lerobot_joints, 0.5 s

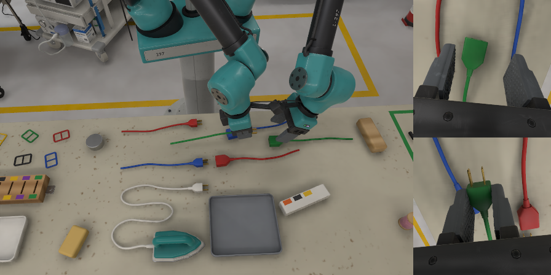R joints -25 51 98 -12 32 -46, 626 31 72, 4 24 -97, 99 -15 0, 23. L joints -6 47 94 11 43 -98, 639 137 61, -6 -46 -89, -99 11 1, 56. Camera 1051 -145 730, -54 9 -84, 20 98 -3
{"right_j1.pos": -24.7, "right_j2.pos": 50.8, "right_j3.pos": 98.1, "right_j4.pos": -12.2, "right_j5.pos": 32.3, "right_j6.pos": -46.5, "right_grip.pos": 24, "left_j1.pos": -5.8, "left_j2.pos": 46.7, "left_j3.pos": 93.7, "left_j4.pos": 11.1, "left_j5.pos": 42.6, "left_j6.pos": -98.3, "left_grip.pos": 60}

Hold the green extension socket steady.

{"right_j1.pos": -25.3, "right_j2.pos": 51.2, "right_j3.pos": 97.6, "right_j4.pos": -12.9, "right_j5.pos": 31.9, "right_j6.pos": -44.4, "right_grip.pos": 0, "left_j1.pos": -3.3, "left_j2.pos": 47.6, "left_j3.pos": 89.5, "left_j4.pos": 6.8, "left_j5.pos": 47.6, "left_j6.pos": -100.6, "left_grip.pos": 60}
